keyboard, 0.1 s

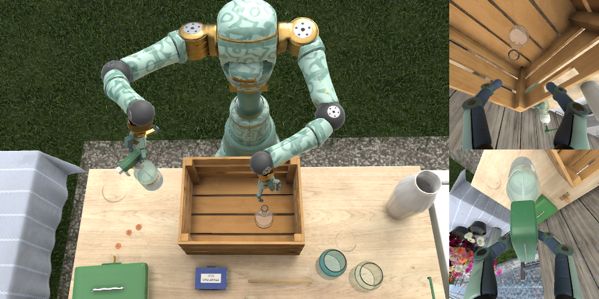R -322 1042 457, -30 91 -30, 71 1 -70, 18, tips 0 -14 96, 0 15 96. L 59 1250 405, 15 96 -22, 82 0 57, 52, tips 0 32 96, 0 -31 97. Camera 2382, -6 91 41, 100 7 0

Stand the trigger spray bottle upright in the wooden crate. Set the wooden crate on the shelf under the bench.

R> d24 f3 s3 q3 x15 L> d4 s1 i2 q7 j1 x7 thumb 0 -1 0 index 0 2 0
